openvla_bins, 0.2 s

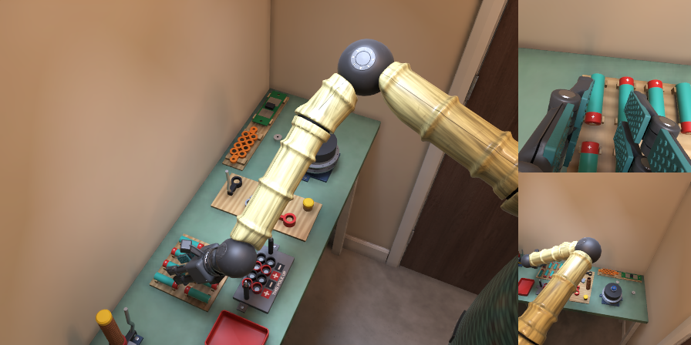R -191 239 1236, -62 25 75, 54 -55 63, 31. Base. Camera 1195, 0 -65 -76

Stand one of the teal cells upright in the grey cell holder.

119 132 131 147 116 117 71 128 128 128
